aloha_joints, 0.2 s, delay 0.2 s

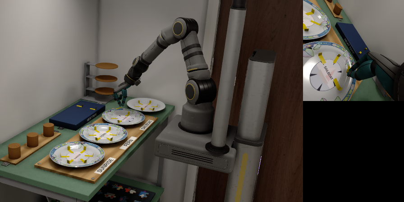R joints 40 26 14 113 36 25 -75, 464 -143 64, -13 -4 -99, 95 27 -13, 0, tips 13 33 105, 14 43 105, 5 37 59. Torso joints 540. Base. Camera -234 1490 731, 30 -89 -34, -94 -34 8
[0.703, 0.445, 0.240, 1.973, 0.623, 0.429, -1.312, 0.00, 0.013, 0.033, 0.105, 0.014, 0.043, 0.105, 0.005, 0.037, 0.059, 0.540, 0.000, 0.000, 0.000]

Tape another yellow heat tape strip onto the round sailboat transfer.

[0.986, 0.379, 0.384, 2.231, 0.813, 0.405, -1.754, 0.00, 0.013, 0.036, 0.103, 0.015, 0.038, 0.104, 0.005, 0.037, 0.059, 0.540, 0.000, 0.000, 0.000]
